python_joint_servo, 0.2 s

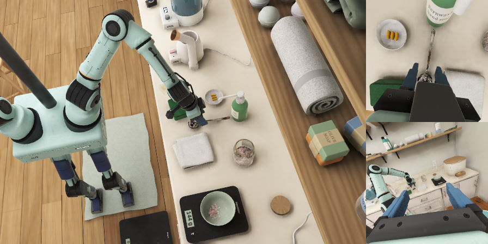R joints -3 -16 -8 114 60 79 83, 277 -92 414, 16 97 -18, 98 -18 -10, 94. L joints -40 -24 -94 117 -69 40 76, 98 605 46, -1 33 -94, 100 1 0, 44. Torso joints 332. Camera 842 505 1258, -52 1 -85, 19 98 -10
right.servo_j([-0.058, -0.275, -0.140, 1.996, 1.043, 1.384, 1.444])
right.gripper.move(0.094)
left.servo_j([-0.700, -0.413, -1.640, 2.046, -1.196, 0.696, 1.329])
left.gripper.move(0.044)
torso.move(0.332)

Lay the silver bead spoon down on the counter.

right.servo_j([-0.058, -0.276, -0.140, 1.998, 1.043, 1.383, 1.444])
left.servo_j([-0.374, -0.404, -1.277, 2.103, -1.093, 0.766, 1.258])
left.gripper.move(0.055)
